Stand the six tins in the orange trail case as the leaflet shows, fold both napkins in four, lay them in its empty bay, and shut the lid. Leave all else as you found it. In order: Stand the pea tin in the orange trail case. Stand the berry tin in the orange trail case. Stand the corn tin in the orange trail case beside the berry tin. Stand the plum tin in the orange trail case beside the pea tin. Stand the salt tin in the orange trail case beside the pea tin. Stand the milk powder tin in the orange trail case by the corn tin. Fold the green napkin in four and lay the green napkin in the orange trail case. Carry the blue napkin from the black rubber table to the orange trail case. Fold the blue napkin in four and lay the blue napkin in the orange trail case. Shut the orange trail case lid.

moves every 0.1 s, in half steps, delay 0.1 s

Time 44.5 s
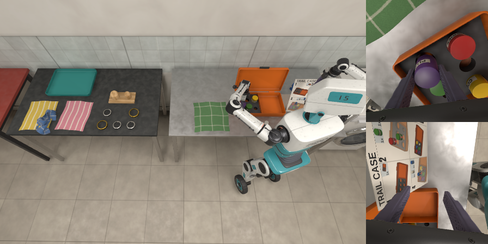C561 R752804483492600502481500402074e820767453 L630867489516599493540500592050e585780431

L503532501e504510505
L502528499e504510505
L502516499e501512502
Le500502500
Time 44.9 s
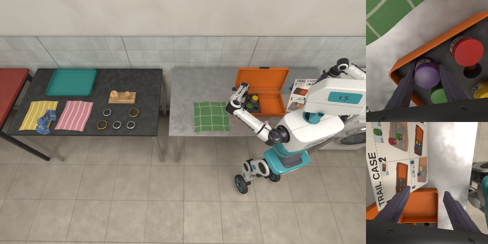C561 R752804483492600502481500402074e820767453 L630873489515599493540500592050e585782431

hold
hold
R505500520501498502500 L503502501499500498510
R511500543501496502500 L503498501
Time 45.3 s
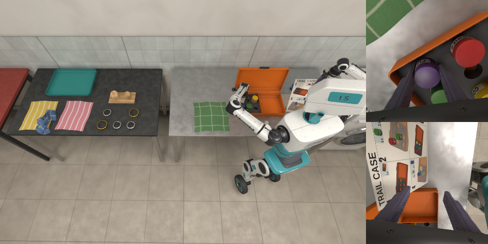C561 R752804483492600502481500402074e820767453 L630873489515599493540500591050e585782431

R518502569500494504500 L503482501
R522502587500490504500 L502460499
R525502597501488506500 L506434495
R525502603503488505500 L516424486501500502500
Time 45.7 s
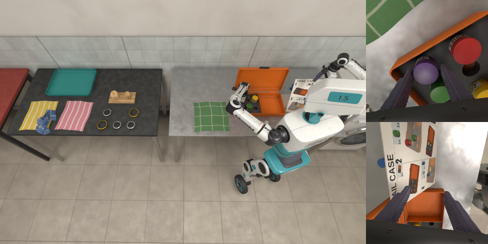C561 R755804497489599501486499401074e818767455 L630869489516598493540500591060e585780431

R526504605503488505500e475484527 L541448464503500505500e494460487
R525508603503490505500e470482531 L564482442503500507500e502468495
R523510604504492505500e464484536 L575498433502500508500e508476503
R524516606503494503500e456486542 L577500432501500506500e516480510
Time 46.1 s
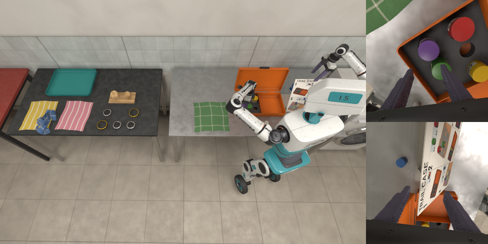C561 R761805519484599499495498400074e813764462 L639858481513599495540499592060e584772428

R524522606504496500500 L577502432503500505500e524480518
R522530600 L577502432503500507503e531478523
R518546591 L576500430502500508500e541482532
R514566577502500499503 L577500432501500506500e549478535
